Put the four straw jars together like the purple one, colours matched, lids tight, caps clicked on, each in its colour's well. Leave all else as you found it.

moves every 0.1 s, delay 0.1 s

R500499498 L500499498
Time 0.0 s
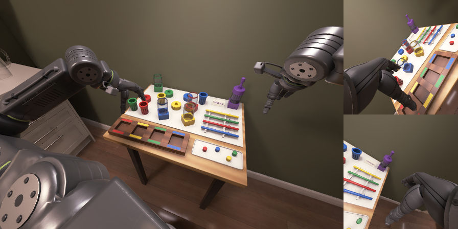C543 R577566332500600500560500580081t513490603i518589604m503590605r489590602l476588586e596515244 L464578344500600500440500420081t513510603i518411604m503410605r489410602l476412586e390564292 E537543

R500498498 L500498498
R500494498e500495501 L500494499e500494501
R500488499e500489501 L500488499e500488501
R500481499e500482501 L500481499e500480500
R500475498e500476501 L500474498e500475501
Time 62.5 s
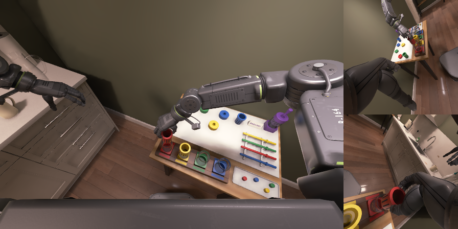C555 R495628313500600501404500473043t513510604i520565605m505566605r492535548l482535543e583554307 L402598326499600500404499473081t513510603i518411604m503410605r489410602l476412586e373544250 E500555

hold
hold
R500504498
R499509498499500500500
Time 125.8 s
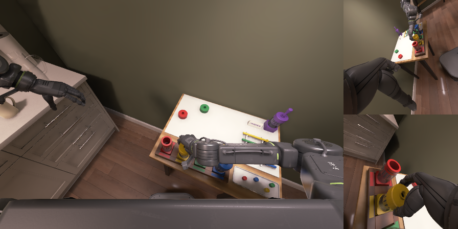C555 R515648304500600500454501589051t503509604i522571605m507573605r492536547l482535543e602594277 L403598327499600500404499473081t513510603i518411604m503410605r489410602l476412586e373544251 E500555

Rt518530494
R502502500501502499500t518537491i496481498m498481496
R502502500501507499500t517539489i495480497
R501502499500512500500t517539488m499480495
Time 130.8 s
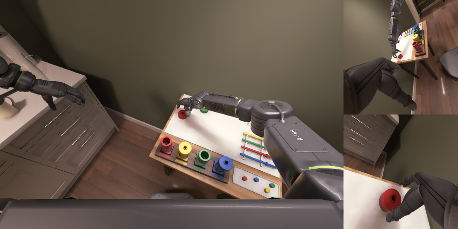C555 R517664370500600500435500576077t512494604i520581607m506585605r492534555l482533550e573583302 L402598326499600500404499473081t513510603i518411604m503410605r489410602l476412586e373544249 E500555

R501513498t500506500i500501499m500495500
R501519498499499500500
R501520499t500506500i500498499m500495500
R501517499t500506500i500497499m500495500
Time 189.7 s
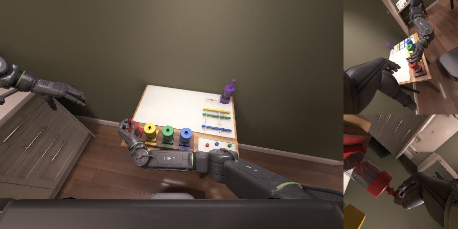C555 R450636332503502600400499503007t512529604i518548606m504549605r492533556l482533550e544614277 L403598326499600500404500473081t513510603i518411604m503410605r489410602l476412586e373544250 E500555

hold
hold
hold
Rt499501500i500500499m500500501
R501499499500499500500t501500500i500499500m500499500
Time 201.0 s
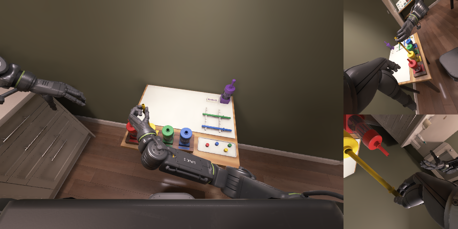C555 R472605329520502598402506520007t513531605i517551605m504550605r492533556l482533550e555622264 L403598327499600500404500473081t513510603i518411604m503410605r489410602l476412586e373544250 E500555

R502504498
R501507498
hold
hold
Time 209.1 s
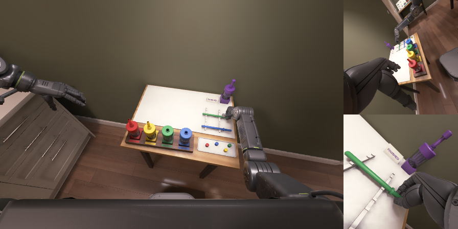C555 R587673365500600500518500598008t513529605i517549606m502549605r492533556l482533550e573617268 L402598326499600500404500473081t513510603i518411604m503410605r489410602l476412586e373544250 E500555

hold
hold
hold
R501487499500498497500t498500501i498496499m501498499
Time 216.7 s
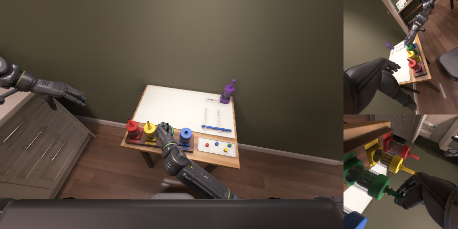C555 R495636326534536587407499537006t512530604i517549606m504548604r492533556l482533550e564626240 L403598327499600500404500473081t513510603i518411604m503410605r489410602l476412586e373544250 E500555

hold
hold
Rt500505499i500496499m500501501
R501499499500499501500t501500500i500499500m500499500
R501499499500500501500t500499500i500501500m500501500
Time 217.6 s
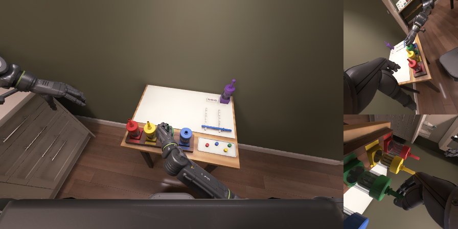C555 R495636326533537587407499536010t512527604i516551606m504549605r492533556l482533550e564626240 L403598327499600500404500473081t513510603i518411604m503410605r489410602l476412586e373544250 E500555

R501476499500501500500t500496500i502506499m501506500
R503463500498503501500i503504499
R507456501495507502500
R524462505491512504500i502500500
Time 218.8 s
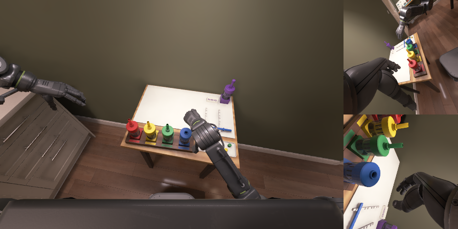C555 R530631333545574550427499568022t512522604i520557605m505556605r492533556l482533550e569625242 L403598327499600500404500473081t513510603i518411604m503410605r489410602l476412586e373544250 E500555

R574526515482530523500
R574527514484531524500
R575527514487532524500
R575528514489533525500
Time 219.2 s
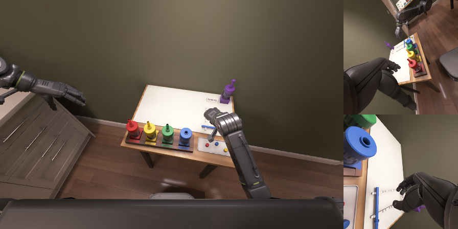C555 R550639337537590524447499585022t512522604i520557605m505556605r492533556l482533550e573624243 L402598327499600500404500473081t513510603i518411604m503410605r489410602l476412586e373544250 E500555

R575530513492535524500
R569537512495537523500
R561545510497538521500
R544550506499535516500e491502503
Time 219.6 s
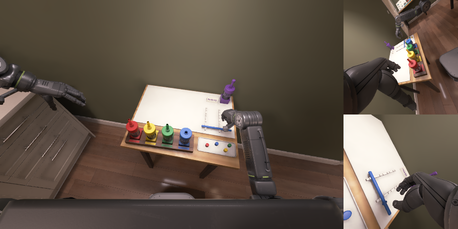C555 R574650341513599502486500599022t512522604i520557605m505556605r492533556l482533550e574624245 L402598326499600500404500473081t513510603i518411604m503410605r489410602l476412586e373544250 E500555

R529550503500529511500e491502501
R515537501501519506500e494502499
hold
R502509499
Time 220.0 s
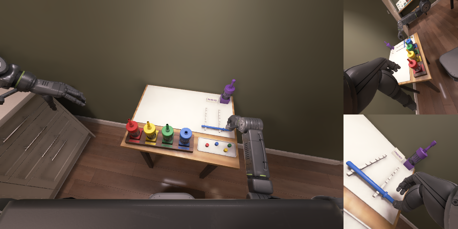C555 R583664342500600499516501599022t512522604i520557605m505556605r492533556l482533550e572624245 L402598326499600500404500473081t513510603i518411604m503410605r489410602l476412586e373544250 E500555

hold
hold
hold
R500508500500501500500
R500516500
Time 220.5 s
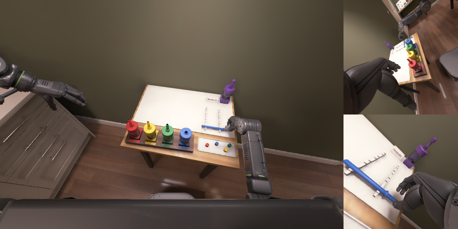C555 R583665342500600500518500598022t512522604i520557605m505556605r492533556l482533550e571624245 L402598326499600500404500473081t513510603i518411604m503410605r489410602l476412586e373544250 E500555

R500520499
R500519499
R501513499
R501507499
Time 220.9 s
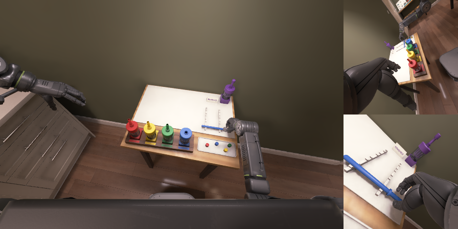C555 R583670342500600500519500598022t512522604i520557605m505556605r492533556l482533550e570625245 L402598326499600500404500473081t513510603i518411604m503410605r489410602l476412586e373544250 E500555

R501503499
hold
hold
hold
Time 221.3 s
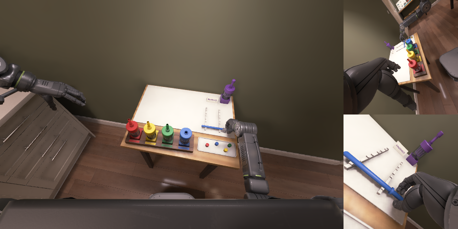C555 R583672342500600500519500598022t512522604i520557605m505556605r492533556l482533550e570625245 L402598326499600500404500473081t513510603i518411604m503410605r489410602l476412586e373544250 E500555

Rt501505500i498494500m498494500
Rt501509500i498492500m498493500
Ri498492500
Rm500497500
Rt500504500i500497499m500498500
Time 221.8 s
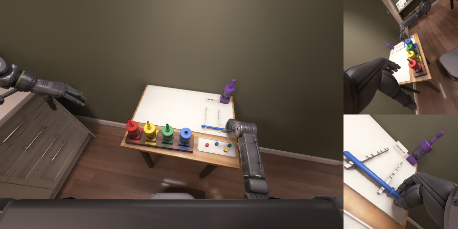C555 R583672342500600500519500598011t513527604i518551606m503551605r492533556l482533550e570625245 L402598326499600500404500473081t513510603i518411604m503410605r489410602l476412586e373544250 E500555

Rt500506499i500495499m500497500
Rt500509499i500493498m500496500
Rt500511498i500492498m500495500
Rt500513497i500491498m500495499
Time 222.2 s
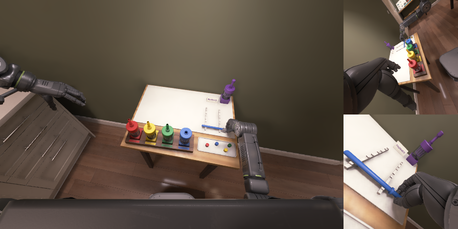C555 R583672342500600500519500598009t513528605i518549606m503550606r492533556l482533550e570625245 L402598326499600500404500473081t513510603i518411604m503410605r489410602l476412586e373544250 E500555

Rt501515495i500491497m501495497
hold
hold
R500487499500497498500
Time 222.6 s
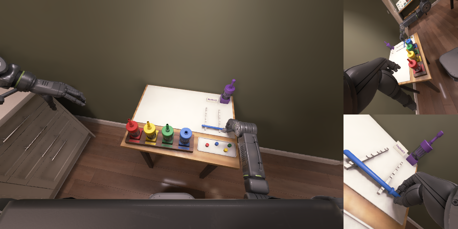C555 R583672342500600500519500598007t513529606i519549606m504549606r492533556l482533550e570625245 L402598326499600500404500473081t513510603i518411604m503410605r489410602l476412586e373544250 E500555

R500472499500493495500
R499453499499485490500
R498439499499478484500
R497430498500471478500
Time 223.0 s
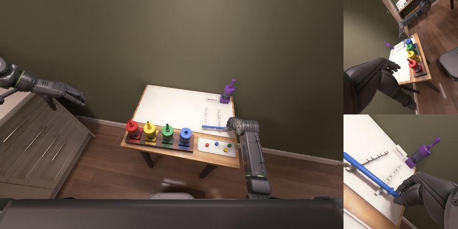C555 R583668342503600500515500599007t513529605i519549606m504549606r492533556l482533550e572624245 L402598326499600500404500473081t513510603i518411604m503410605r489410602l476412586e373544250 E500555

R496426497502467474500
R490425495504465471500
R483427492507465470500
R472432488510467469500
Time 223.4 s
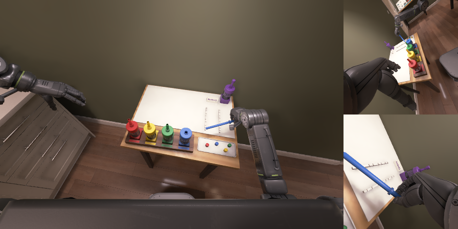C555 R582644342529595507481499598007t513529605i519549606m504549606r492533556l482533550e583620245 L402598326499600500404500473081t513510603i518411604m503410605r489410602l476412586e373544250 E500555

R462438484513470469500
R451447482515478468500
R442455480517487468500e483508502
R436463480518496469500e448523499
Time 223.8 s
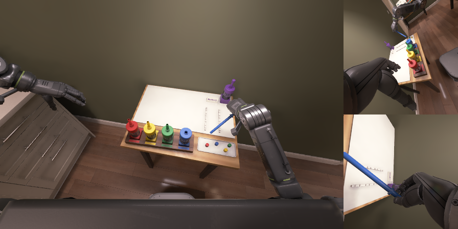C555 R574625340550582528452500588007t513529605i519549606m504549606r492533556l482533550e591617245 L402598326499600500404499473081t513510603i518411604m503410605r489410602l476412586e373544250 E500555

R432467479519502470500e421531491
R431469477519502471500e409529480
R430469476519498472500e415521473
R432470476518493473500e438511474
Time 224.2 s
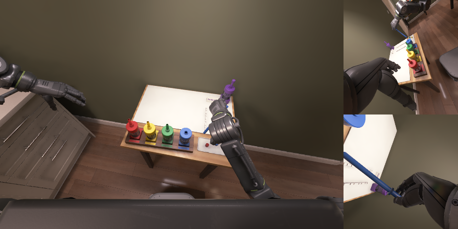C555 R553612334573550545447500585007t513529605i519548606m504549606r492533556l482533550e573624243 L402598326499600500404499473081t513510603i518411604m503410605r489410602l476412586e373544250 E500555

R433471476518489474500e462505481
R434473477517487477500e478501490
R436478478516487480500e486501496
R447495482513489484500
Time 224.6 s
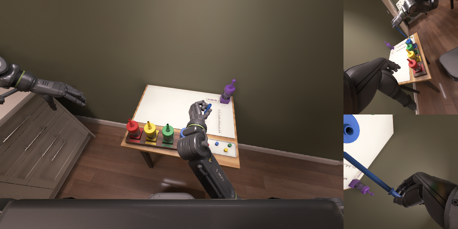C555 R535603328579523557442500581007t513529605i519548606m504549606r492533556l482533550e557627236 L403598327499600500404500473081t513510603i518411604m503410605r489410602l476412586e373544250 E500555

R461511486509491489500
R477517491505494494500
hold
hold
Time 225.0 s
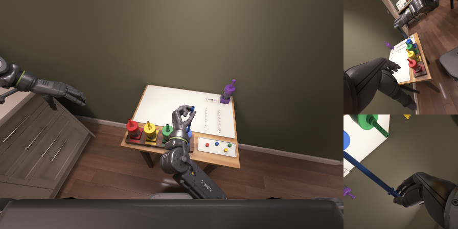C555 R519601323574502567433500574007t513529605i519548606m504549606r492533556l482533550e556627235 L403598327499600500404500473081t513510603i518411604m503410605r489410602l476412586e373544250 E500555

hold
hold
hold
R501501499502500500500
R501503499504500501500
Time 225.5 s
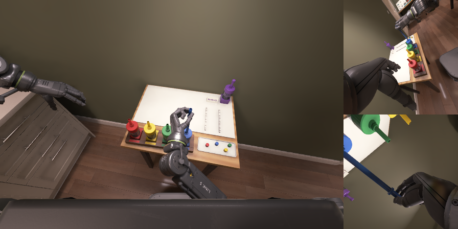C555 R517603323573500569431500573007t513529605i519548606m504549606r492533556l482533550e557627234 L403598327499600500404500473081t513510603i518411604m503410605r489410602l476412586e373544250 E500555

R501505499
R501505499
hold
hold
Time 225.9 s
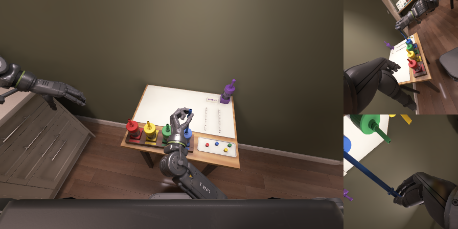C555 R517605323573498569431497573007t513529605i519548606m504549606r492533556l482533550e558627234 L403598327499600500404500473081t513510603i518411604m503410605r489410602l476412586e373544250 E500555

hold
hold
R502504499
R502508498
R502508498
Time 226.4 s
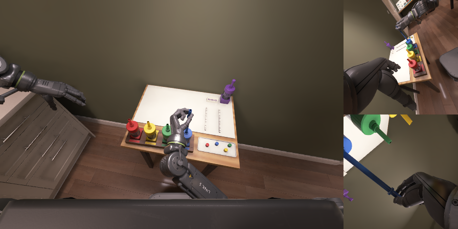C555 R517605323573498569431497573007t513529605i519548606m504549606r492533556l482533550e558627234 L403598327499600500404500473081t513510603i518411604m503410605r489410602l476412586e373544250 E500555

hold
R501502499
hold
hold
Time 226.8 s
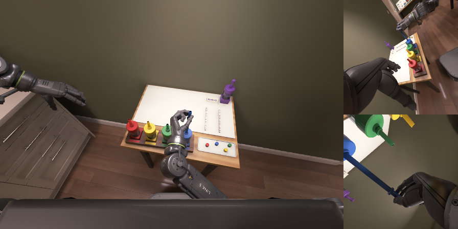C555 R517607323573498569431497573007t513529605i519548606m504549606r492533556l482533550e559627233 L403598327499600500404500473081t513510603i518411604m503410605r489410602l476412586e373544250 E500555

hold
R501513499
R501527499
R501541499
R501548498
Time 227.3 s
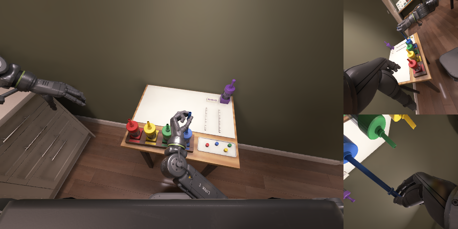C555 R517610323573498569431497573007t513529605i519548606m504549606r492533556l482533550e560627233 L403598327499600500404500473081t513510603i518411604m503410605r489410602l476412586e373544250 E500555

R502551498
R502552498
R502547499
R501540499
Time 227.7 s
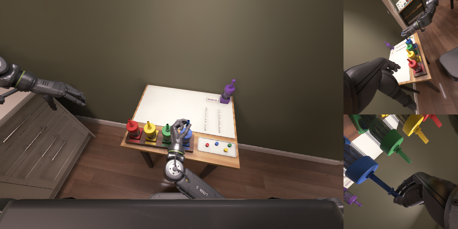C555 R517626323573498569431497573007t513529605i519548606m504549606r492533556l482533550e562627232 L403598327499600500404500473081t513510603i518411604m503410605r489410602l476412586e373544250 E500555

R501527499500500501500
hold
hold
hold
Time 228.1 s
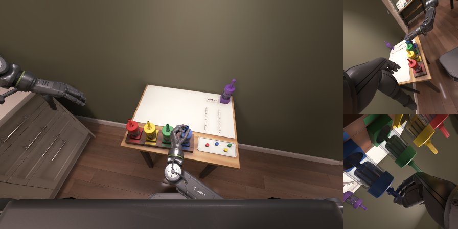C555 R517636323573498569431497573007t513529605i519548606m504549606r492533556l482533550e562627233 L403598327499600500404500473081t513510603i518411604m503410605r489410602l476412586e373544250 E500555

hold
hold
R501499499500499500500t499501500i499500500m499500500
Rt501500500i500499500m500499500
Rt500499500i500501500m500501500
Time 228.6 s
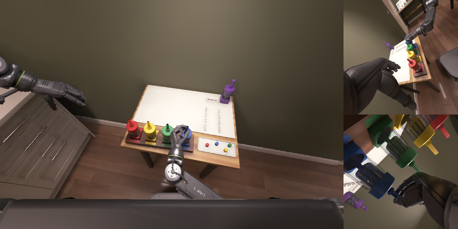C555 R517636323573498569431497572009t513528606i519549606m504550606r492533556l482533550e562627233 L403598327499600500404500473081t513510603i518411604m503410605r489410602l476412586e373544250 E500555

R501500499500500500500t500499500i500501500m500502500
Rt500499500i500502500m500503500
R501498499500500500500t500498500i500503500m500503500
R501488499t500493499i500507499m500508499
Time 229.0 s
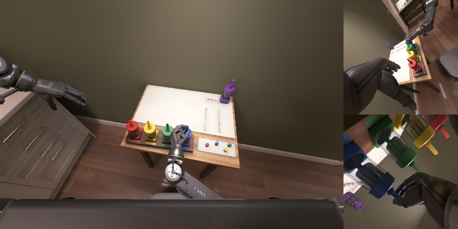C555 R517636323572498569431497572012t513527606i519551606m504552606r492533556l482533550e562627233 L403598327499600500404500473081t513510603i518411604m503410605r489410602l476412586e373544250 E500555

R501477499t500489499i500512499m501512499e501500501
R502465499497500503500i501510500m501509500e502500498
R507459499494499507500t500495499i501506500m501504500
R523466499487500514500
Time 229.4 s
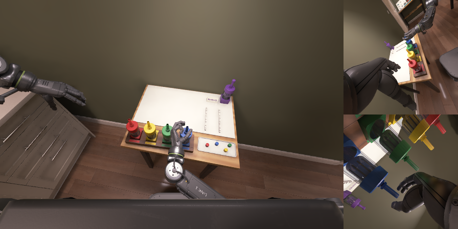C555 R517631323572499569431497572031t513518605i519561606m504562605r492533556l482533550e563627233 L403598327499600500404500473081t513510603i518411604m503410605r489410602l476412586e373544250 E500555

R541481499480501521500
R555502499473503528500
R561519498469502533500e537491489
R561529498467498535500e555484496
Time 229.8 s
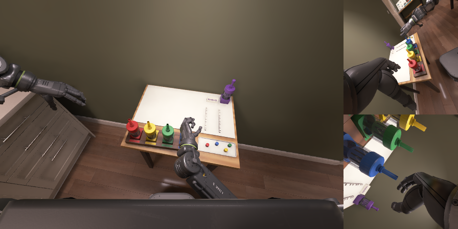C555 R527625323571526566432498573033t513517604i520562606m505562605r492533556l482533550e567626229 L403598327500600500404500473081t513510603i518411604m503410605r489410602l476412586e373544250 E500555

R560533498466492535500
R556534498465484533500
R554534498464478530500
R550537499462474528500
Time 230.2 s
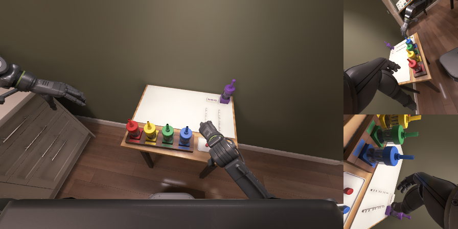C555 R546638322545574550426500567033t513517604i520562606m505562605r492533556l482533550e587619228 L403598327500600500404500473081t513510603i518411604m503410605r489410602l476412586e373544250 E500555

R547541500461472525500e577430543
R543547502462471521500e547448549
R538550504464470517500e516476551
R527550505471471512500e492500548
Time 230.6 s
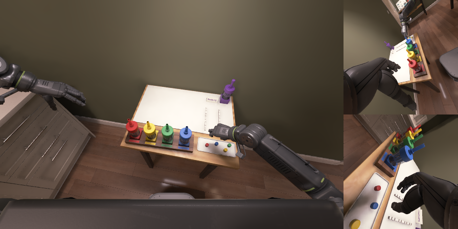C555 R558653321513596523409503540033t513517604i520562606m505562605r492533556l482533550e612600240 L402598327499600500404499473081t513510603i518411604m503410605r489410602l476412586e372544250 E500555

R515546504478473509500
R505532501487480506500
R501518499
hold
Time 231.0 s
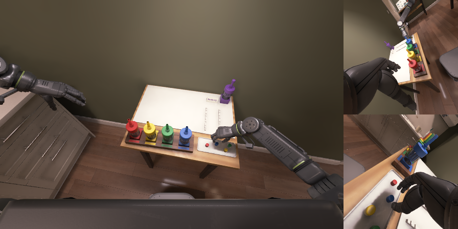C555 R564667322501600502401501514033t513517604i520562606m505562605r492533556l482533550e609600253 L402598326499600500404499473081t513510603i518411604m503410605r489410602l476412586e373544250 E500555

hold
hold
hold
R500507499499500500500t500503500i500496500m500497500
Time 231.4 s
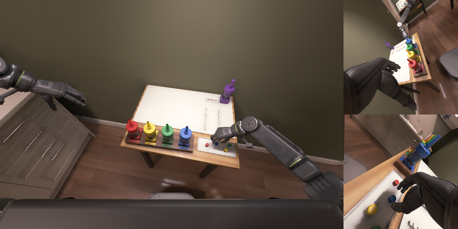C555 R563668322500600501401500511033t513517604i520562606m505562605r492533556l482533550e608601255 L402598326499600500404500473081t513510603i518411604m503410605r489410602l476412586e373544250 E500555

R499514499t500505500i500494500m500495500
R499518499i500494500m500495500
R500517499t499504500i500494500m500495500
R500512499t499503500i500494500m500495500
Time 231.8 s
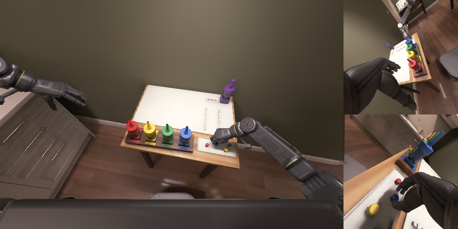C555 R563672322500600499401500511024t513521604i520557606m505558605r492533556l482533550e606603255 L402598326499600500404499473081t513510603i518411604m503410605r489410602l476412586e373544250 E500555

Rt500503500i500494500m500495500
Rt500504500i500494500m500495500
Rt500504500i500494500m500495500
Rt500499500i500498499m500495500
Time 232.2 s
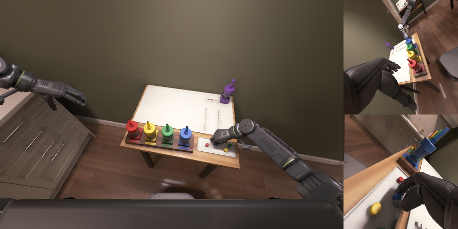C555 R563674322500600500401500511015t513524604i520551606m505552605r492533556l482533550e605604256 L402598326499600500404500473081t513510603i518411604m503410605r489410602l476412586e373544250 E500555

Rt500501500i500497499m500499500
Rt501507498i499495498m500498498r500500499l500500499
Rt502515496i499493498m500497497r500500498l500500498
Rt502518495i498492498m500494497r500500497
